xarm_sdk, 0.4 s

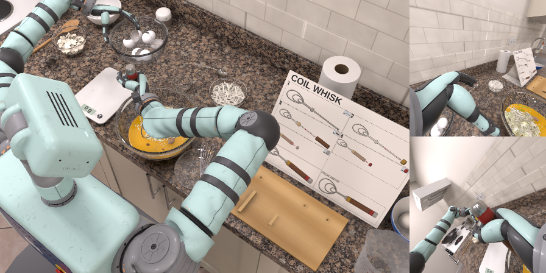R 350 222 330, -27 96 -7, 96 27 -2, 0, tips 18 50 94, 19 33 59, 5 31 55. L 528 384 271, -23 -70 -68, -95 31 0, 81, tips 13 15 101, 17 -93 102, 4 -94 103. Base. Camera -139 -480 1197, 45 37 -81, 61 -79 -2
right.set_servo_cartesian([350.4, 221.7, 330.0, -167.2, -85.9, 93.1])
right.set_gripper_position(0)
right.move_thumb(17.5, 50.0, 94.0)
right.move_index(18.8, 32.6, 58.8)
right.move_middle(4.9, 31.0, 55.2)
left.set_servo_cartesian([528.0, 384.2, 270.6, -179.9, -47.0, -108.1])
left.set_gripper_position(850)
left.move_thumb(12.6, 14.8, 101.1)
left.move_index(17.3, -92.7, 102.2)
left.move_middle(3.5, -93.7, 102.9)
base.move(0.0, 0.0, 0.0)

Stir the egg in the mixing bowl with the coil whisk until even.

right.set_servo_cartesian([348.3, 230.0, 298.6, -171.7, -83.1, 97.4])
right.move_thumb(20.6, 61.2, 87.0)
right.move_index(18.4, 32.1, 55.1)
right.move_middle(5.2, 34.6, 50.4)
left.set_servo_cartesian([527.8, 384.0, 270.2, -179.9, -47.1, -108.1])
left.move_thumb(13.2, 14.1, 100.9)
left.move_middle(3.3, -93.8, 102.9)
base.move(0.0, 0.2, 0.0)
